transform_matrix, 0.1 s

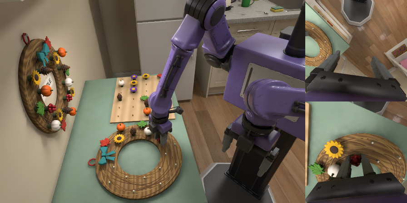R 384 -276 47, 1 -1 -100, 12 99 0, 32. L 383 54 253, 0 0 -100, 0 100 0, 94. Base. Camera 769 146 738, -49 -59 -64, -74 67 -5
right matrix: -0.992 0.123 0.005 0.384 0.123 0.992 -0.005 -0.276 -0.006 -0.004 -1.000 0.047; gripper: 0.032
left matrix: -1.000 -0.002 0.000 0.383 -0.002 1.000 0.000 0.054 0.000 0.000 -1.000 0.253; gripper: 0.094
base: 0.000 0.000 0.000

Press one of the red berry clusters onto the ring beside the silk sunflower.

right matrix: -0.992 0.122 0.004 0.384 0.122 0.992 -0.002 -0.276 -0.004 -0.002 -1.000 0.047; gripper: 0.000
